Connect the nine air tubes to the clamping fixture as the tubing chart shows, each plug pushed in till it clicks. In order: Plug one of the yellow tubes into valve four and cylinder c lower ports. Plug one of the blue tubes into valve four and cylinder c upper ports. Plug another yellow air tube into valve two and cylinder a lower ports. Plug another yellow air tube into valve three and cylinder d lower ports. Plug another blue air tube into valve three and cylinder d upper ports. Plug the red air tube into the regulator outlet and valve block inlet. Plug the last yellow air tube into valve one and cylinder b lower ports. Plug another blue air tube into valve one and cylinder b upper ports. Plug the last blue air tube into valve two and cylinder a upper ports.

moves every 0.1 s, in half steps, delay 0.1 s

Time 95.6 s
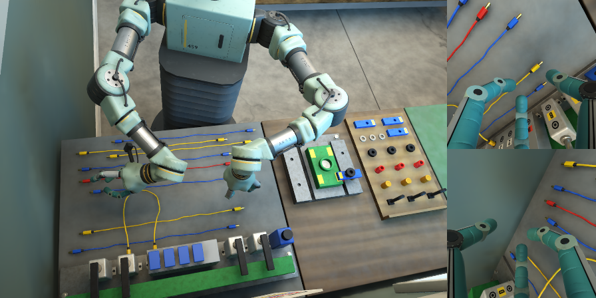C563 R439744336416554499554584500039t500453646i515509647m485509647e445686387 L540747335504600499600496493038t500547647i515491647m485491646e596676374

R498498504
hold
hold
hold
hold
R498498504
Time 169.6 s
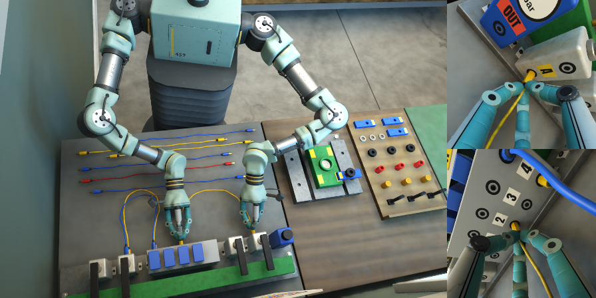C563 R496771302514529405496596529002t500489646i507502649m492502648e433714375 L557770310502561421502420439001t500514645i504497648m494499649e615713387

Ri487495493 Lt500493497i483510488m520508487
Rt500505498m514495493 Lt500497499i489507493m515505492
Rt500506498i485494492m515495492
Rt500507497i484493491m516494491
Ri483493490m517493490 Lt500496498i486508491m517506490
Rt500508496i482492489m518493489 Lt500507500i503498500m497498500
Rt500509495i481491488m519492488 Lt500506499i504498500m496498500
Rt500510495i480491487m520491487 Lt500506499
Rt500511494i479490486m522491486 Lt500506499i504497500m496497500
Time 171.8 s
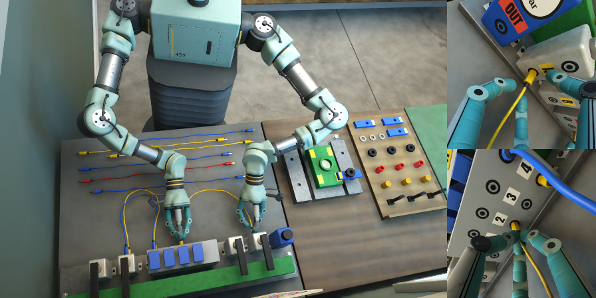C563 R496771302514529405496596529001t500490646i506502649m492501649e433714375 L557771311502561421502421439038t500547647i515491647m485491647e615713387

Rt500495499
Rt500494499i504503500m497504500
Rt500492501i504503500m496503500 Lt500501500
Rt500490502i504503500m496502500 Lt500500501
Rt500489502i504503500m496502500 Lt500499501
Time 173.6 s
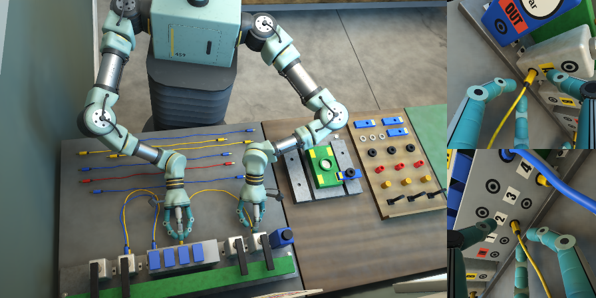C563 R496771302514529405496596529038t500453647i515509647m485509646e432714375 L557770311502561421502421439038t500547647i515491647m485492647e615713387

Lt500498501
Lt500500499
Lt500502498
R498494504 L498494506
R496478516502502501500 L495478517502498501500t500502500
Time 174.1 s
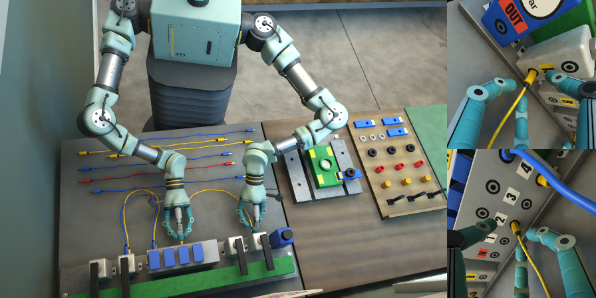C563 R496771302514529405496596529038t500453647i515509647m485509646e432714375 L557771311502561421502421439037t500546646i515491647m485492647e615713387

R491458531506502500500 L492456534504496502500
R484434550513508499500 L488432554508490501500
R474420563518512499500e466434499 L484416569512484503500
R463420569525518497500 L482418579517476505500
R452428569529524497500 L481430581519470506500
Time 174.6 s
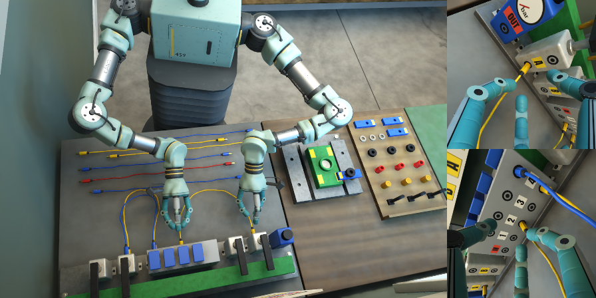C563 R493761310509536407498593536038t500453647i515509647m485509646e428707375 L555760319506565424507424435038t500547647i515491647m485492647e617708387

R445444564530528495500 L480446578520464508500
R441456558531530493500 L480460574520460510500
R439468553528532490500 L481470572517460511500
R437472552527532487500 L482476570516460513500
R438476550524534484500 L482478568514460514500
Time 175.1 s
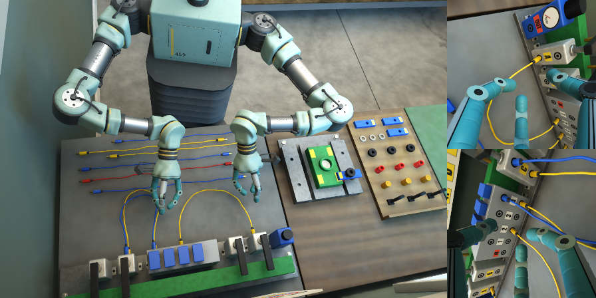C563 R482751322494555417511583554038t500453647i515509647m485509646e420695376 L552751335518575437530435430038t500547647i515491647m485492647e611698382

R442478550520534482500 L484480565510458517500
R449480544517534479500 L488482560505458519500
R458484539512532477500 L489486552502462520500
R470488526507526477500 L494488536499468519500
R482492516503518482500 L494492524498478516500
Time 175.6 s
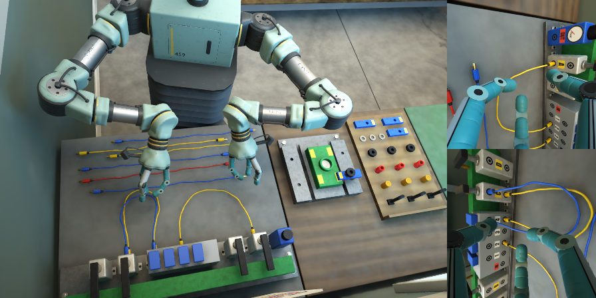C563 R470748331485567427536572559038t500453647i515509647m485509646e413689379 L550748348524581447557444440038t500547647i515491647m485492647e604688377

R492494508501510487500 L497496512498486510500
R498496504
hold
hold
L499496502
hold
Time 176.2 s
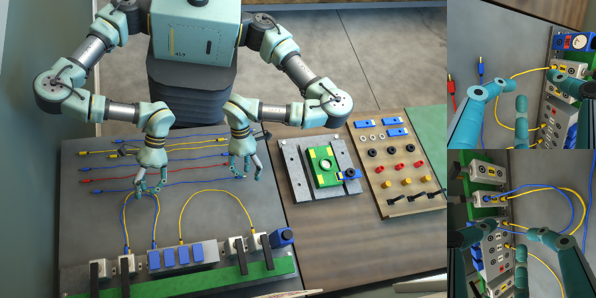C563 R469748333485568429544569557038t500453647i515509647m485509646e410688380 L549748349524582448565447445038t500547647i515491647m485492647e604685377

B497503497
B490513489
B480526479
B473536472
B471539470
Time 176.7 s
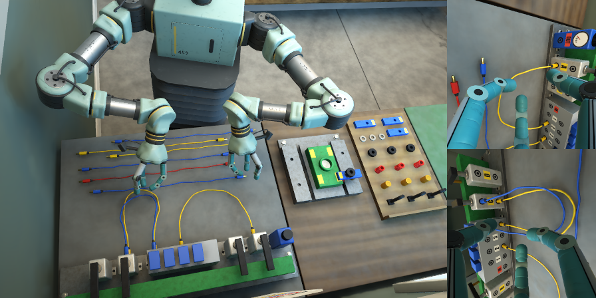C563 R469748338483569430547569555038t500453647i515509647m485509646e413688387 L550748352522582448562447442038t500547647i515491647m485492647e606685378

B475534474
B483522482
hold
hold
hold
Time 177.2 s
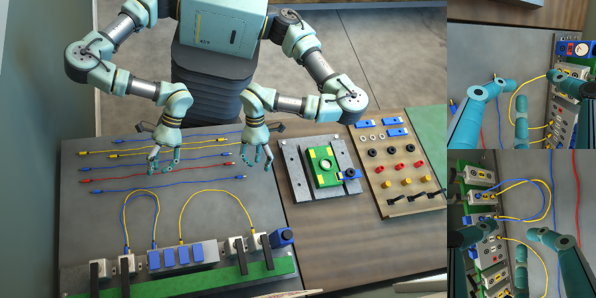C563 R477747350477568430550570552038t500453647i515509647m485509646e422689404 L558748358518582446559447439038t500547647i515491647m485492647e613686380

hold
hold
hold
hold
hold
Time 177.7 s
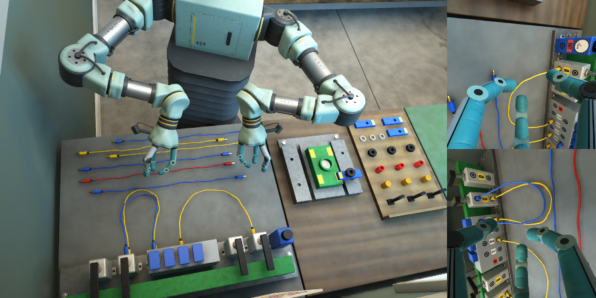C563 R475747350478568430550569552038t500453647i515509647m485509646e422688403 L557747358518582446558447439038t500547647i515491647m485492647e613685380

hold
hold
hold
hold
hold
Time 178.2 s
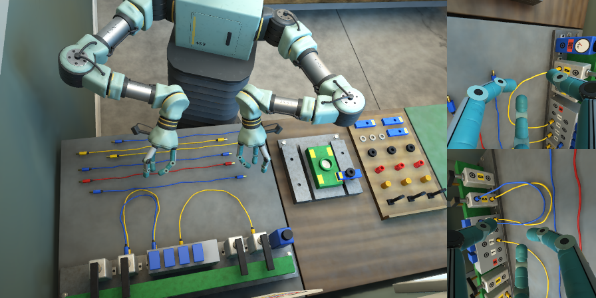C563 R475748349478568431550569552038t500453647i515509647m485509646e422688403 L556748357518582446558447438038t500547647i515491647m485492647e614685380

R485498515504506495500 L499498508503492503500
R465500527510512491500 L498498514506484507500
R443504543516520487500 L495498522511474511500
R429504551520524484500 L495498528514466514500
R425508555523528481500 L495500533515462517500
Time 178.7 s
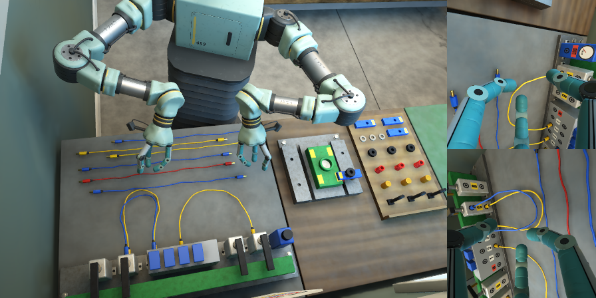C563 R469748354476573436557563552038t500453647i515509647m485509646e418687406 L556748360519585451566452442038t500547647i515491647m485492647e613684379

R428508554524528480500 L496500535516460518500
R434510550524530480500 L496502535516460518500
R439510548523528481500 L496502535516460518500
R443512543523528481500 L498502536516460518500
R449514539523528481500 L497502538516460518500
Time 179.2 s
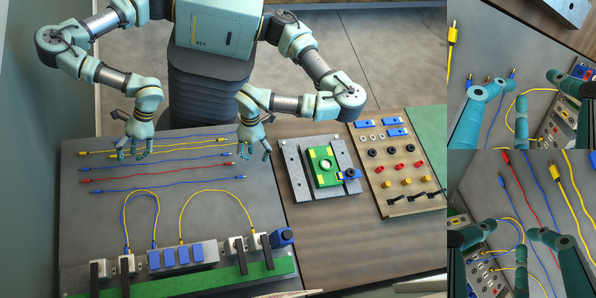C563 R455751365477586454575546548038t500453647i515509647m485509646e406685416 L555749367520592467585467460038t500547647i515491647m485492647e612680380

R453516535524530480500 L498504540516460518500
R457518530524530480500 L498506542516460518500
R462518528524530480500 L498508542516460518500
R467520523523528481500 L499508545518460518500
R473522519523528481500 L497512549516460518500e521520507
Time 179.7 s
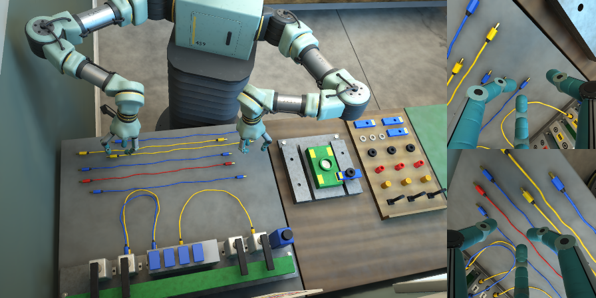C563 R445755372482595474589526536038t500453647i515509647m485509646e398686424 L555751376515597484597482484038t500547647i515491647m485492647e614679381

R478524517525528482500 L497518555516460518500
R482526512526528480500 L497532564516462518500
R487526510523528481500 L498546568515464515500
R491522505520524484500 L498554558512474512500
R496516505514518488500 L498552540
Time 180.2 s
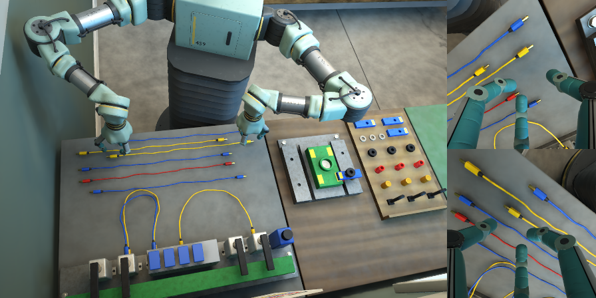C563 R441761375492600494598509520038t500453647i515509647m485509646e396688427 L554757388505600498599495510038t500547647i515491647m485492647e619684382

R499508502508512492500 L500536522503494503500
R499502502
hold
R501498503500500500500
L499498502
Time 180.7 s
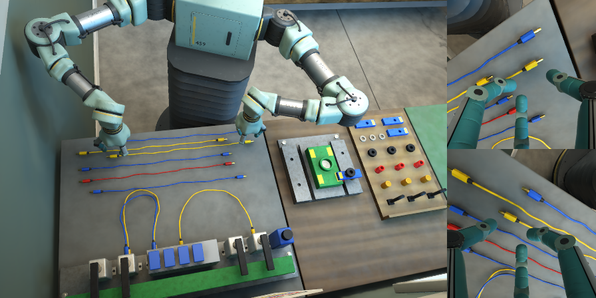C563 R441763375497600499599503514038t500453647i515509647m485509646e396690426 L553763392503600500599497514038t500547647i515491647m485492647e619690382

hold
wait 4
R502520501500498500500 L501522507
R502540501 L501544509
R502556501500496500500 L500560511
R500552500 L500558506
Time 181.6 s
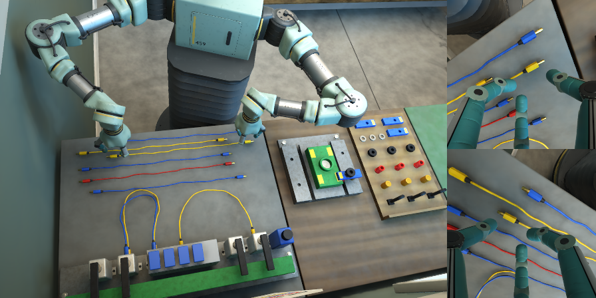C563 R441766375497600499599503515038t500453647i515509647m485509646e396692426 L553766392503600500599497514038t500547647i515491647m485492647e619692382

R502540501 L500548504
R501526503 L500534504
L500520504
R501504503 L501512503
Lt500499500
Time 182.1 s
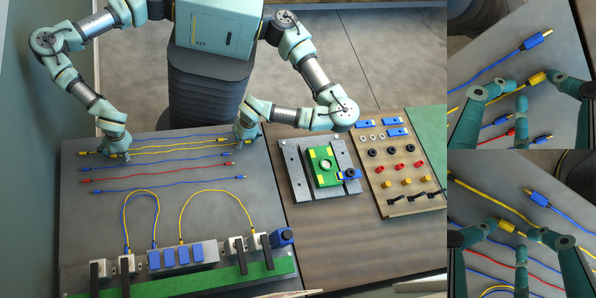C563 R441774375497600499599503516038t500453647i515509647m485509646e397697425 L553776393503600500599497514038t500547647i515491647m485492647e618700381

hold
Lt500498500
L501500503t500497499
hold
R501498503 Lt500497499
